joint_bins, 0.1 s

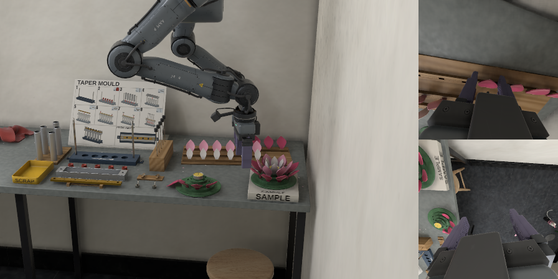R joints -52 -2 2 130 -1 -78 -1, 140 -250 242, 0 0 -100, 0 -100 0, 94. L joints -13 23 3 66 -38 -46 114, 261 414 39, 0 -3 -100, 99 -14 0, 46. Torso joints 746. Base. Camera -158 -1797 898, 11 93 -36, 99 -12 1

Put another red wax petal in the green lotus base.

128 128 128 128 128 128 128 255 128 128 128 128 128 128 128 101 128 128 128 128
